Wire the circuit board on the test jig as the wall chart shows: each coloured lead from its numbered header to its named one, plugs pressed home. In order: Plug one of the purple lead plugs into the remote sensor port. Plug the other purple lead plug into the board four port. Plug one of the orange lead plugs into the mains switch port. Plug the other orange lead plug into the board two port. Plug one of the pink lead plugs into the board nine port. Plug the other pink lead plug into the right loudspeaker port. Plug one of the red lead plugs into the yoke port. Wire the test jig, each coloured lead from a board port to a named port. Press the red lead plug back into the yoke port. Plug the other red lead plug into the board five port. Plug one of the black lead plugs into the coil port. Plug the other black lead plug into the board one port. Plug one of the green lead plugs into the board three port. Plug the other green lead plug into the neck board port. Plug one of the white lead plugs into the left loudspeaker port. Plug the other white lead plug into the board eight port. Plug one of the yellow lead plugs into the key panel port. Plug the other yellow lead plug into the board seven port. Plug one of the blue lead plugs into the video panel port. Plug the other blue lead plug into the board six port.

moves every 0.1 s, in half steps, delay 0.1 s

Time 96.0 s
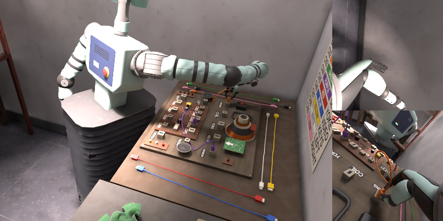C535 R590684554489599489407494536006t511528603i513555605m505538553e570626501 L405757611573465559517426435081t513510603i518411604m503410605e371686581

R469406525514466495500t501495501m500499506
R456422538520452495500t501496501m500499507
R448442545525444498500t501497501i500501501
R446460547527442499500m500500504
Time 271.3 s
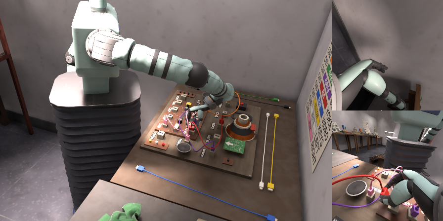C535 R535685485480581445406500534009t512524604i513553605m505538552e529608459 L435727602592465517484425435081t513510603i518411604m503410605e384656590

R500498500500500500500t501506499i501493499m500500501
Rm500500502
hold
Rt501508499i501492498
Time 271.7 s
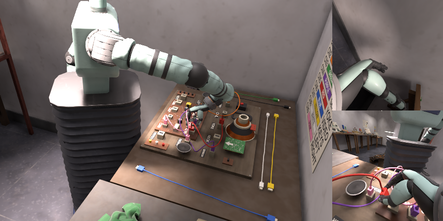C535 R535685485480581445406500534010t512523605i513553606m505538554e529609459 L435727602592465517484425435081t513510603i518411604m503410605e384656590

hold
hold
Rt501509498i501491498m500499501
hold
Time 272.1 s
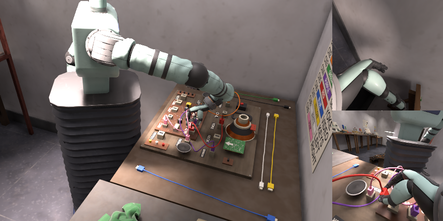C535 R535685485480581445406500534010t512523605i513553606m505538554e529609459 L435727602592465517484425435081t513510603i518411604m503410605e384656590

hold
R496508504499502501500
R496518507497504500500
R497520506497504500500
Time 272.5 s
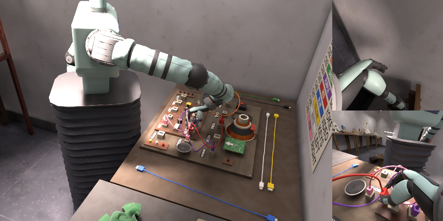C535 R534687486479581445407500536009t512523605i513553606m505537555e528611461 L435727602592465517484425435081t513510603i518411604m503410605e384656590

R499516504501502499500
R500504506511500494500
R500496506524500490500
R501494504530500488500
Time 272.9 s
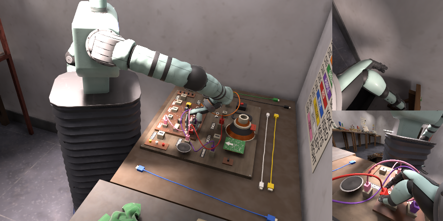C535 R535689488482586452407501536009t512523605i513553606m505537555e528611457 L435727602592465517484425435081t513510603i518411604m503410605e384656590

R500492503531500489500t501511498i502489497
R501492504531500489500t501512497i502487496m500501499
R501494504530500488500t501509498i502490497
R501494504528500489500
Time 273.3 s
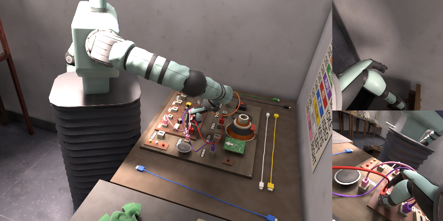C535 R535689489490596473407501536009t513523605i513553606m505538554e525610446 L435727602592465517484426435081t513510603i518411604m503410605e385656590

R500494503527500490500
R500494503521500493500
R500496503514500495500t500510497m500500501
R500496503509500497500
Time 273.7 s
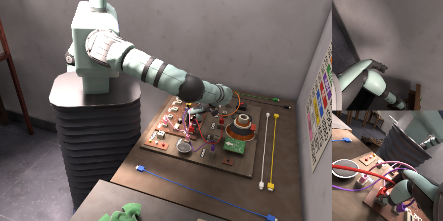C535 R536688490496599489407501536009t513523605i514553606m505538554e523610439 L435727602592465517484426435081t513510603i518411604m503410605e384656590

R499492501
R499482501
R500474503
R501482510
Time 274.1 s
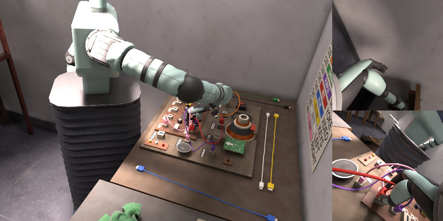C535 R536685490496599491407500536010t513523605i514553606m505538555e522609438 L435727602592465517484426435081t513510603i518411604m503410605e384656590

R503496514
R503502511
R503502506
R500500503t501511498i501489497
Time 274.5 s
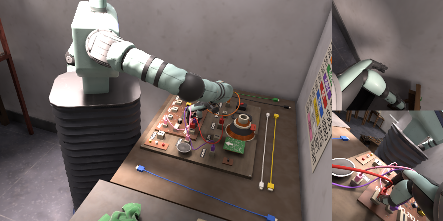C535 R537686493496599491407500536010t513523605i514553606m505538555e523609440 L435727602592465517484425435081t513510603i518411604m503410605e384656590

Rt501512497i501488496m500500499
R497498500t501514497i502486496
Rt501515496i502485495
R500498500t501516495i502484494m500500499
